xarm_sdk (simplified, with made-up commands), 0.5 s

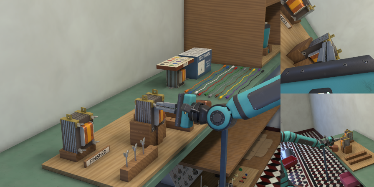R 717 183 183, 99 15 1, 3 -25 97, 2. Base. Camera -61 1214 653, 61 -73 -31, -77 -64 -3
arm.set_servo_cartesian([716.7, 182.8, 182.6, 89.6, -14.7, 98.9])
arm.set_gripper_position(18)
base.move(0.0, 0.0, 0.0)

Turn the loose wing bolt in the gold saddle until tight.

arm.set_servo_cartesian([717.8, 182.2, 182.7, 77.7, -89.1, 111.1])
arm.set_gripper_position(2)
base.move(0.0, -0.2, 0.0)
